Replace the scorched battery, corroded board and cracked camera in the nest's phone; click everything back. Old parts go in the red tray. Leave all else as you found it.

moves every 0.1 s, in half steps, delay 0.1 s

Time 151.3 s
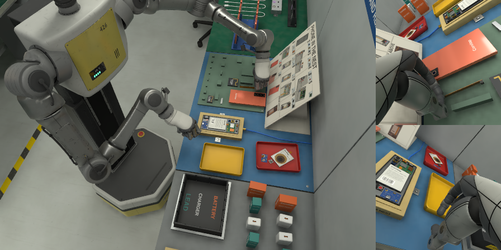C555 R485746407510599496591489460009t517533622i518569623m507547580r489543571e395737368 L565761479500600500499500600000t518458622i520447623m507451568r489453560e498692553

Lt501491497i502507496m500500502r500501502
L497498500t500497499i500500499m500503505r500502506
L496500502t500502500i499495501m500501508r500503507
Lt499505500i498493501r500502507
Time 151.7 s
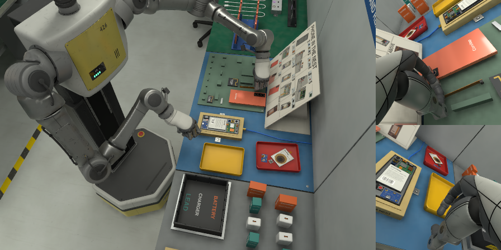C555 R485746407510599496591489460009t517533622i518569623m507547580r489543571e395737368 L565761479500600500500500600000t518457622i521447623m507453571r489455564e498692553

L498498503t499506501i499493501m500499505
L499496504t499506500i499494500m500501503
L498496506t499508500i499493500m500501503r500500502
L497498505t499508500i499492500m499500502
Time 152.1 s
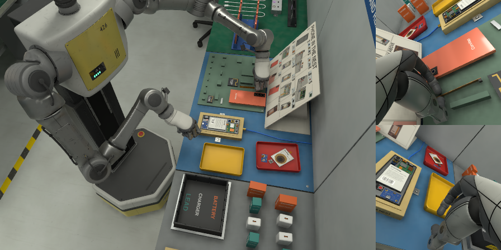C555 R485746407510599496591489460009t517533622i518569623m507547580r489543571e395737368 L565761480500600500500500600001t517464622i519438624m507453577r489456570e498692554

L497498505t499505500i499494500m499499502
L498496506t500501500
L497496508t500499500m500500501
L497498508t501498500
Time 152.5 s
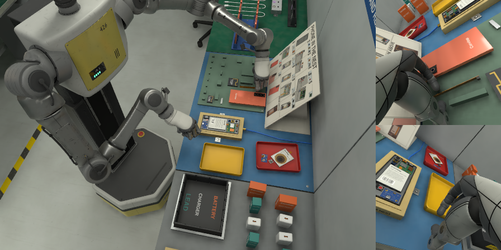C555 R485746407510599496591489460009t517533622i518569623m507547580r489543571e395737368 L565761482500600500500500600011t516469622i518431624m506453580r489456571e498692554

L498498506
L498498506
L497498508
hold
